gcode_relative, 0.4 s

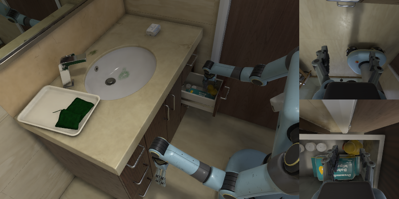R 485 -529 96, -5 -31 -95, -100 -4 7, 60. L 476 242 222, -13 0 -99, 0 -100 0, 104. Camera 281 602 1241, 36 -55 -76, -89 -46 -9

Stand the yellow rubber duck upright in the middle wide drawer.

T1 G91 G1 X2.7 Y23.0 Z80.2
T2 G91 G1 X0.0 Y-0.1 Z0.0
